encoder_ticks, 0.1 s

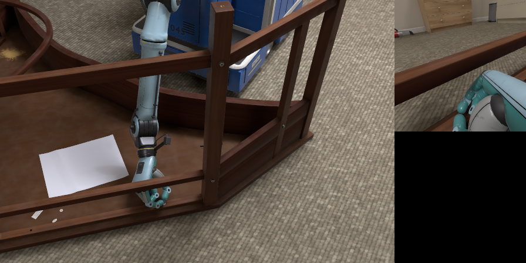R joints -15 105 27 23 -38 -30 74, 973 315 48, 3 64 -77, 100 -5 0, 0, tips 20 43 128, 22 65 130, 7 52 85, -12 48 76, -25 47 68. Camera 1666 824 1287, -60 -34 -72, -51 86 2
1876,3239,2353,2310,1619,1708,2887,0,20,43,128,22,65,130,7,52,85,-12,48,76,-25,47,68

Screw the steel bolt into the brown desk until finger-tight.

1836,3195,2450,2269,1911,1729,2737,0,22,56,121,25,53,123,7,52,81,-12,48,73,-24,48,65
